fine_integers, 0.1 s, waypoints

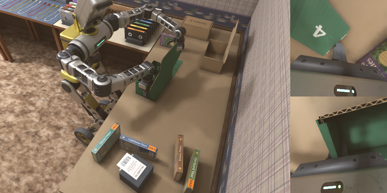R 444 -45 40, 0 0 -100, 6 100 0, 9. L 468 427 14, 0 0 -100, -44 90 0, 0. Base. Camera 790 -851 1009, -26 61 -75, 90 44 4
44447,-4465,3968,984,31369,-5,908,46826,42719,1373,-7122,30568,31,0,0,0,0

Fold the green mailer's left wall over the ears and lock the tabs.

44473,-4381,3265,1031,31445,31,0,47324,41895,4205,-7190,30872,-1527,0,51,-1,-4
